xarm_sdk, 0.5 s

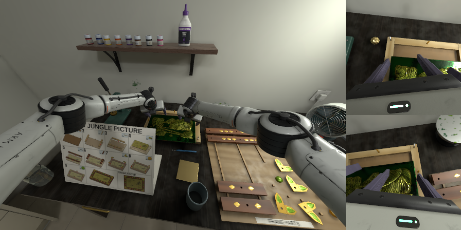R 702 -16 78, 53 -1 -85, -23 -97 -13, 99. L 738 199 78, 54 0 -84, 20 -97 13, 99. Base. Camera 154 11 592, 75 10 -65, 14 -99 0
right.set_servo_cartesian([701.7, -15.9, 77.6, -171.4, -30.9, -17.8])
right.set_gripper_position(659)
left.set_servo_cartesian([738.4, 198.9, 77.8, 171.5, -31.5, 16.3])
left.set_gripper_position(657)
base.move(0.0, 0.0, 0.0)

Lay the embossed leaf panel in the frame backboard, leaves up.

right.set_servo_cartesian([687.2, 0.8, 80.9, -168.5, -30.3, -18.7])
right.set_gripper_position(638)
left.set_servo_cartesian([724.2, 180.1, 80.3, 168.5, -30.5, 17.1])
left.set_gripper_position(637)
